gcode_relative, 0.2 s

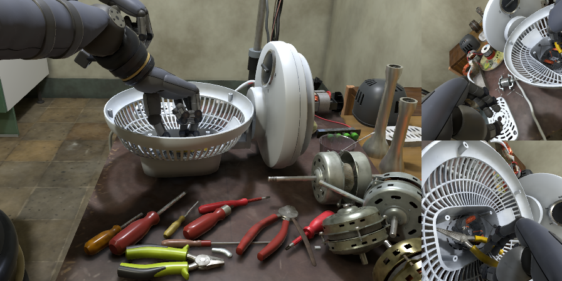R 630 -21 78, 22 -28 -94, 72 70 -4, 20, tips 15 29 124, 24 64 125, 6 64 125, -10 40 66, -21 39 59. L 518 220 172, 0 0 -100, -100 0 0, 12, tips 15 -33 124, 24 -61 126, 7 -60 125, -10 -40 66, -22 -39 60. Camera 666 -646 396, 3 89 -45, 100 -2 2

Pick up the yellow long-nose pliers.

T1 G91 G1 X1.1 Y-0.9 Z-2.3 A0.0 B0.0 C0.0 S19.9
T2 G91 G1 X0.0 Y0.0 Z0.0 A0.0 B0.0 C0.0 S11.8
